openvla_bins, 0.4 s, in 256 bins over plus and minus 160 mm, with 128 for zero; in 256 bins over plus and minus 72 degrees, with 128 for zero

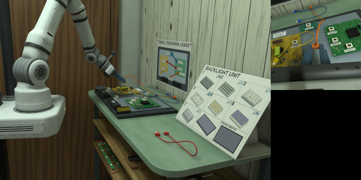R -72 -58 1457, 72 60 36, 22 30 -93, 17. Base. Camera 426, 2 -97 -24

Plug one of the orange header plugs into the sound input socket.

99 155 125 121 116 130 0 128 128 128
